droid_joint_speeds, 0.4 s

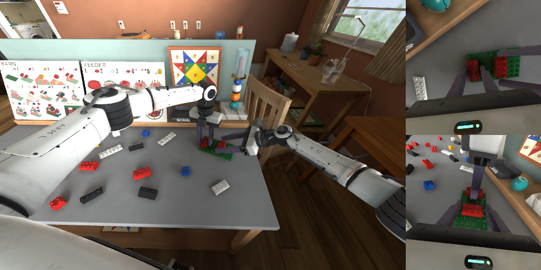R joints 67 17 -82 55 -54 46 -73, 593 73 36, 10 83 -54, 99 -12 0, 73. L joints 84 17 -95 53 90 -81 29, 601 153 25, 0 0 -100, -12 -99 0, 41. Torso joints 319. Base. Head 17 44. Camera 149 24 512, 69 21 -69, 30 -95 0

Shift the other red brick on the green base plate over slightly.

[-0.03, -0.01, 0.01, -0.03, 0.01, 0.01, -0.04, 0.43, 0.09, -0.01, 0.05, 0.03, 0.02, -0.12, 0.04, 0.68, 0.000, 0.000, 0.000, 0.000, 0.00, 0.00]
